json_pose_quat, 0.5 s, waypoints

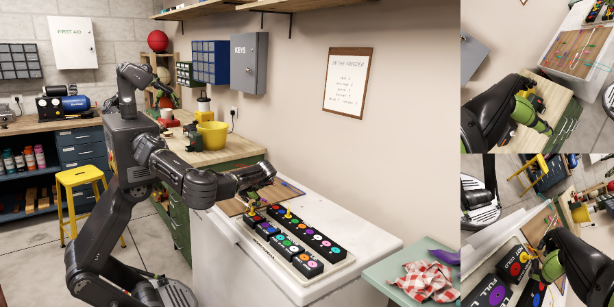R 387 -338 92, 32 7 -94, -23 97 -1, 12, tips 18 28 107, 18 66 108, 6 44 73, -10 41 64, -22 39 57. L 301 399 367, -1 0 -100, -87 49 1, 96, tips 15 12 123, 21 -106 124, 4 -106 125, -13 -107 122, -28 -104 102. Base. Camera -201 -1198 686, 47 82 -34, 87 -49 0
{"right": {"position": [0.387, -0.338, 0.092], "rotation": [0.166, -0.115, 0.979, 0.015], "gripper": 0.012, "thumb": [0.018, 0.028, 0.107], "index": [0.018, 0.066, 0.108], "middle": [0.006, 0.044, 0.073], "ring": [-0.010, 0.041, 0.064], "little": [-0.022, 0.039, 0.057]}, "left": {"position": [0.301, 0.399, 0.367], "rotation": [0.004, 0.503, -0.864, -0.004], "gripper": 0.096, "thumb": [0.015, 0.012, 0.123], "index": [0.021, -0.106, 0.124], "middle": [0.004, -0.106, 0.125], "ring": [-0.013, -0.107, 0.122], "little": [-0.028, -0.104, 0.102]}, "base": [0.000, 0.000, 0.000]}

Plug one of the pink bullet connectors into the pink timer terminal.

{"right": {"position": [0.367, -0.286, 0.154], "rotation": [0.078, -0.105, 0.991, 0.011], "thumb": [0.018, 0.028, 0.106], "index": [0.018, 0.065, 0.108], "middle": [0.006, 0.044, 0.074], "ring": [-0.010, 0.041, 0.067], "little": [-0.021, 0.040, 0.059]}, "left": {"position": [0.299, 0.399, 0.367]}}
